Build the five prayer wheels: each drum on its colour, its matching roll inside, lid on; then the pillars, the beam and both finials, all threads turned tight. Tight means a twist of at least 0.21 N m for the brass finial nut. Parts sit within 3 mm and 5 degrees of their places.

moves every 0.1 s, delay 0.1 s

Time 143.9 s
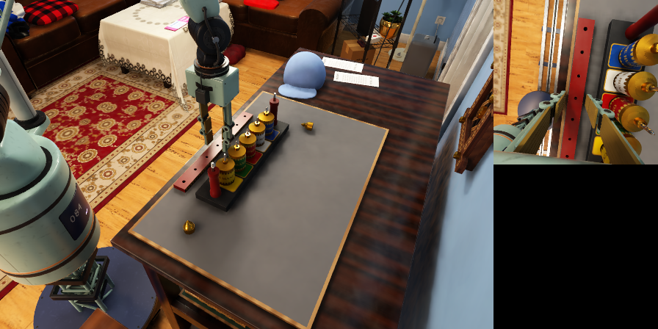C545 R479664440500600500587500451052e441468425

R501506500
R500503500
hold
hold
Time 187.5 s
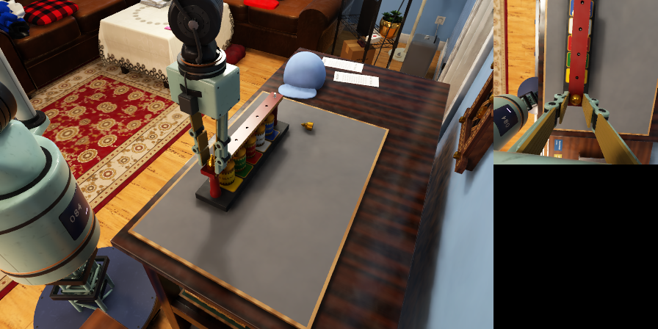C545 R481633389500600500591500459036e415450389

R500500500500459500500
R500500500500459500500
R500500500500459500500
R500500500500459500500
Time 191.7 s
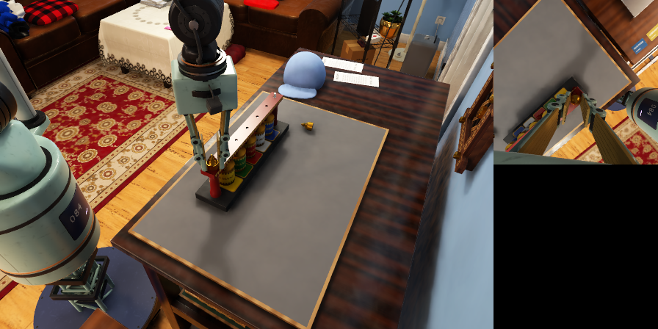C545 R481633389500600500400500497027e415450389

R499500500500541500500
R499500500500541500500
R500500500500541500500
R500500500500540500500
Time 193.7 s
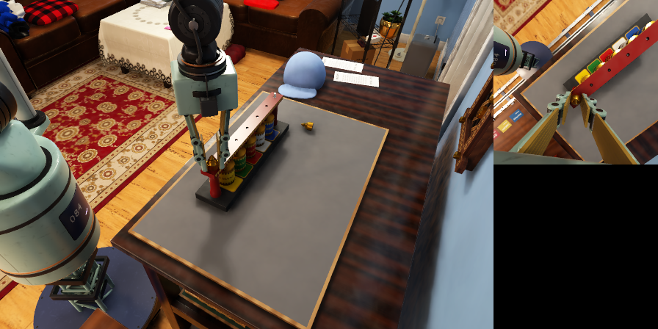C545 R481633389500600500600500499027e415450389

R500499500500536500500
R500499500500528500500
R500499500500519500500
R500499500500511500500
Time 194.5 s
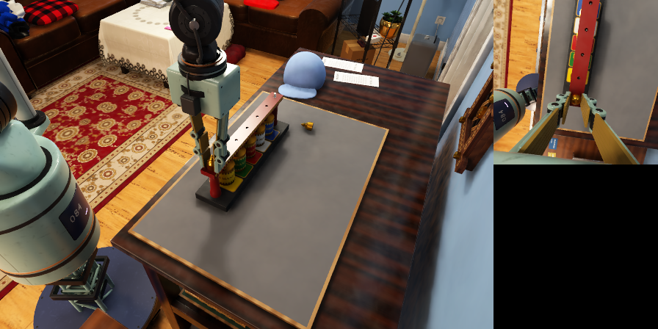C545 R481633389500600500587500451027e416450389

R499499500500505500500
R499499500500505500500
R500499500500505500500
R500499500500505500500
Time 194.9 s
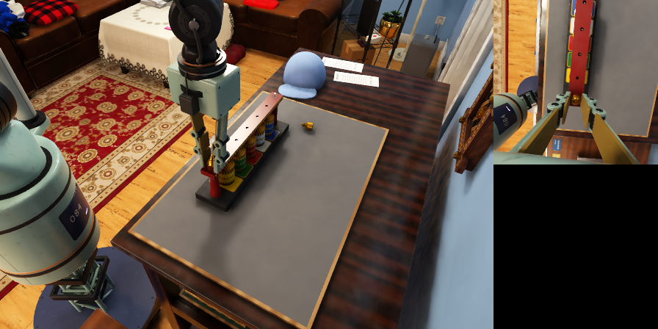C545 R481633389500600500584500446027e415450389

R500499500500506500500
R500499500500506500500
R500499500500505500500
R500499500500506500500
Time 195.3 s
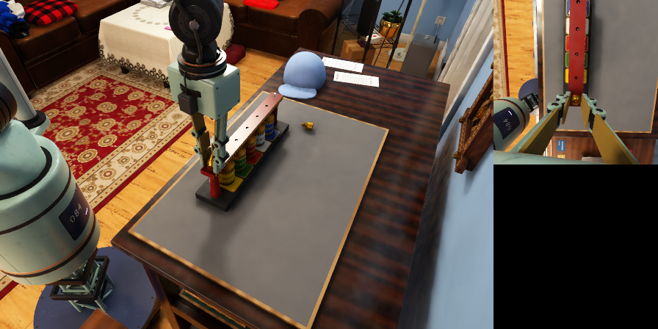C545 R481633389500600500580500440027e416450389

R499499500500506500500
R499500500500506500500
R500500500500506500500
R500500500500507500500
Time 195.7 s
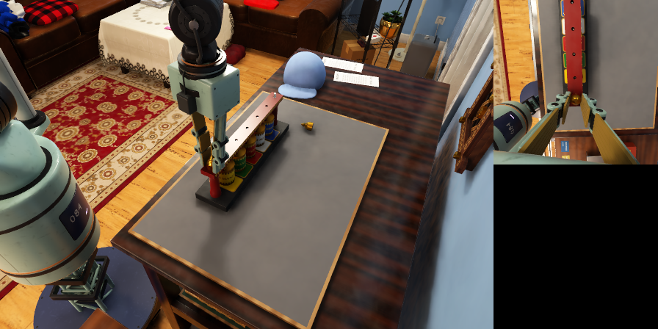C545 R481633389500600500576500435028e415450389

R500500500500506500500
R500500500500504500500
hold
hold
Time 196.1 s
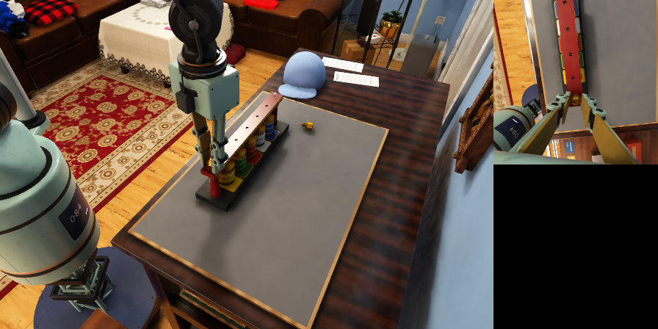C545 R481633389500600500573500431028e415450389

R500500500500501500514
hold
hold
hold
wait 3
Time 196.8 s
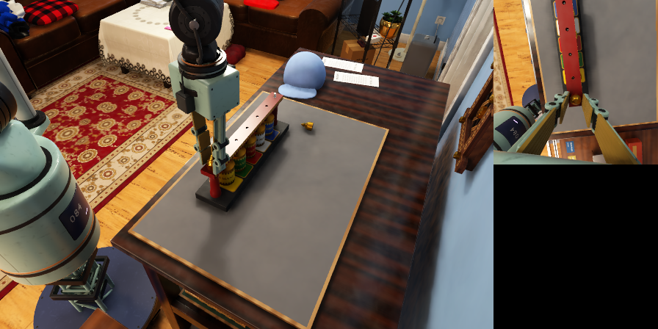C545 R481633389500600500572500431042e416450389

hold
R500498500
R500492500
R501486502
R509485511
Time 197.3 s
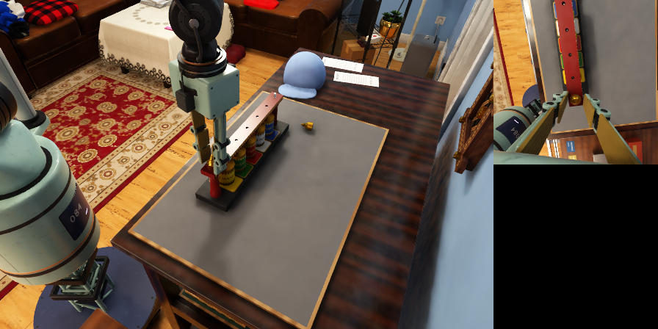C545 R481631389500600500572500431042e413449389

R518488521500499500500
R525494529499493500500
R528499532498486500500
R528502532498483499500
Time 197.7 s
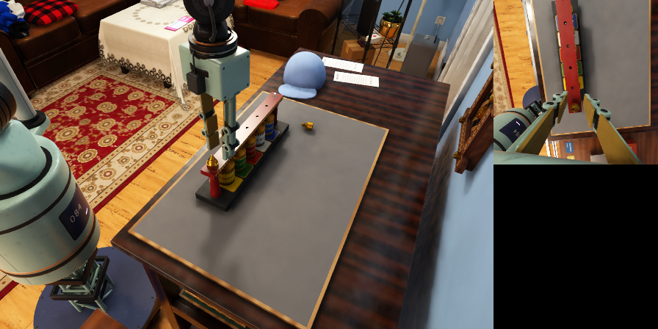C545 R489626398500600498577499436042e416451395

R526503530498482499500
R523502527499481499500
R523502526499481499500
R522502524499482498500
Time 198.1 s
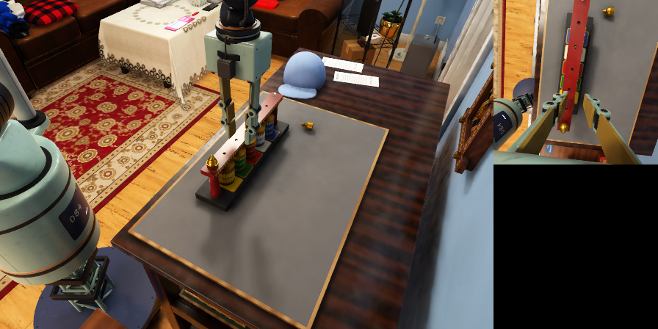C545 R500627411501600494591497459042e423455403

R520501524498482498500
R519501522498482498500
R520501522498482498500
R519502522498482499500
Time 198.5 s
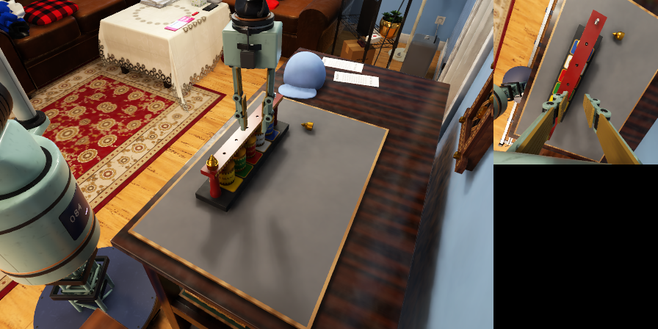C545 R509628421504599491599495486042e428458410

R519502522498481499500
R519502522498481499500
R518501521498482498500
R519502521499482498500
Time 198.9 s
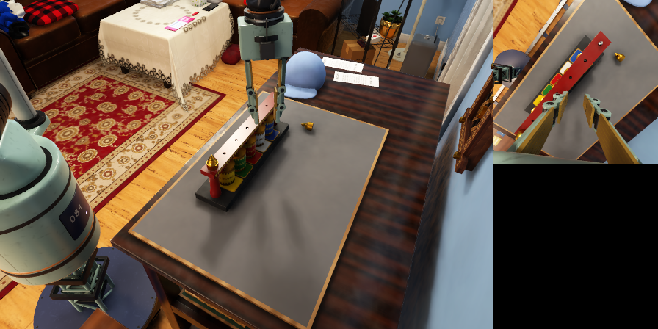C545 R517628431507599488599494514042e432461416

R518501521498482498503
R518501521498482498503
R519502522498482499500
R519501521498482499500
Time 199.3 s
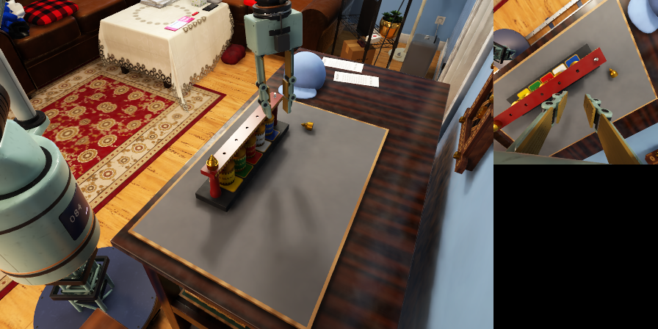C545 R525629440512598487591494540045e436464421

R520501522498482498500
R520502523498482498500
R520504523498482499500
R521506523498482498500
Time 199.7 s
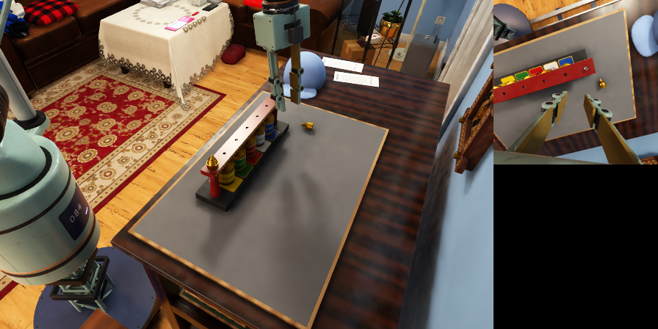C545 R533630450516598487577496564045e440468427

R521509523498481498500
R521513523498481498500
R522518522498482498500
R521525520498482498500
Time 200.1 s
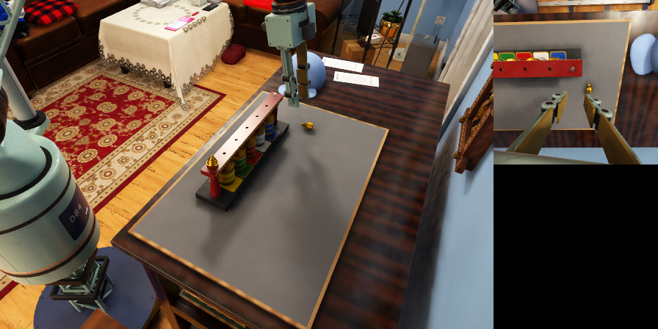C545 R542634460520597488556499583045e446475433

R520531517499483498500
R515535511500488499500
R511535506500494499500
R507527502
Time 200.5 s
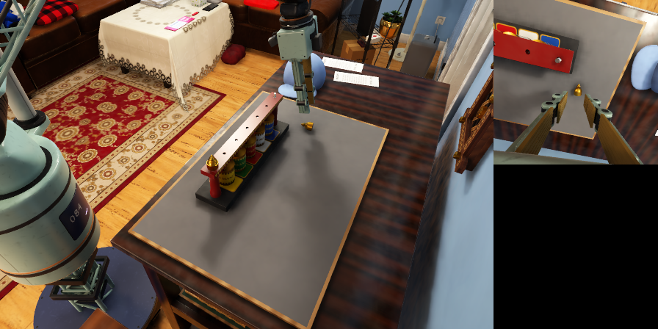C545 R550648466522597490537501593045e456485439

R503517500501500498500
R500507499
hold
hold
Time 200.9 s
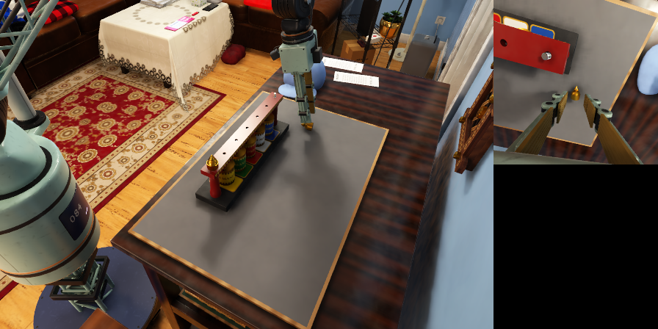C545 R551654467524597490537500593045e458487440

hold
R501508499
R502515499
R503521499
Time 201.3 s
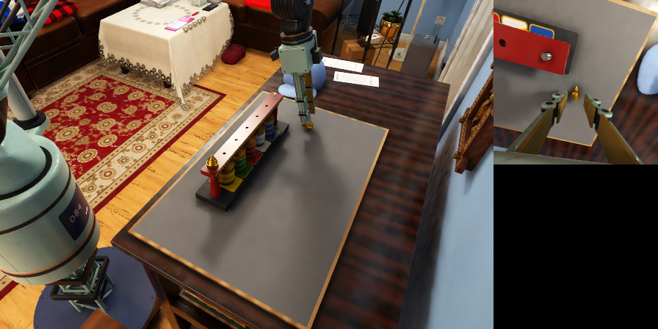C545 R551656466524597491537500593045e460488440

R502520499
R501515499
R501509499
hold
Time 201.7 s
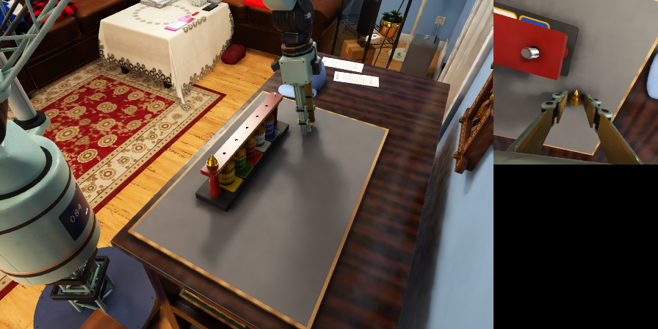C545 R552664466524597491537500593045e463492441

R500501500
hold
R500500500500500500475
hold
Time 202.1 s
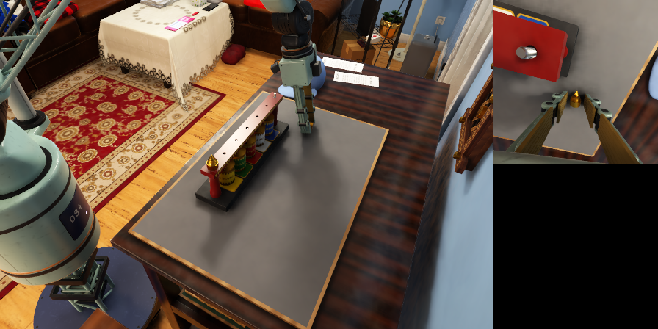C545 R553664466524597491537500593045e463493441

hold
hold
hold
hold
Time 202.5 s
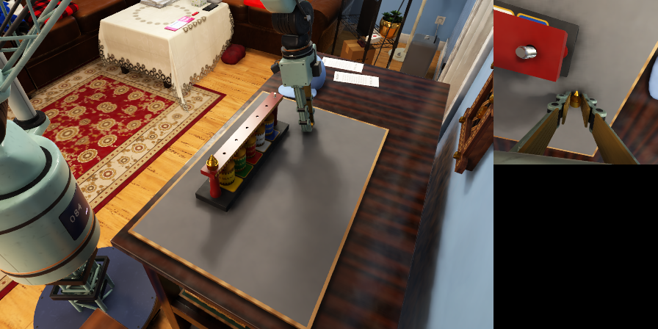C545 R553664466524597491537500593027e463493441

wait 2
R499491500
R499482500499499501500
R499475500496496503500
R500475501493492505500
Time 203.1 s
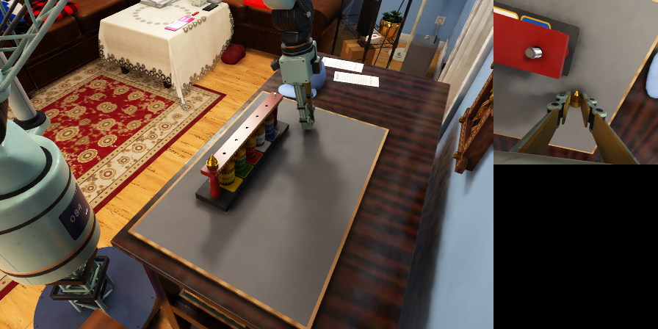C545 R552659466524597490536501593027e460489440

R499478501491489507500
R499483500489487508500
R499488499488487508500
R498488500488487508500
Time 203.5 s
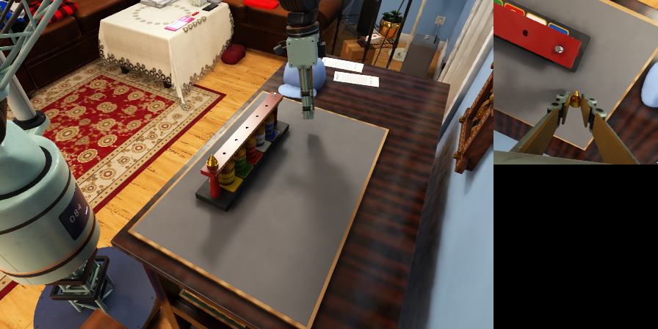C545 R552651466516597480518517597027e460490444

R498487500488487508500
R498488500488487508500
R498490500488487508500
R498490500488487508500
